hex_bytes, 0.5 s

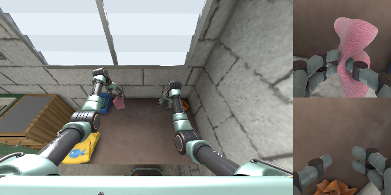R 137 652 446, -14 99 4, -69 -12 71, 30, tips 0 -24 145, 12 23 146, -12 23 146. L -231 608 524, 25 97 6, -97 25 1, 5, tips 0 11 143, 12 -11 145, -12 -11 145. Base. Head 0 50. Camera 858, 0 77 64, 100 0 0

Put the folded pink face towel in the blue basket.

80B8047FD800800800C2E80080080080080080080080080080380B7FC800800800FFF800800800800800800800800800B3ACC37F3800800
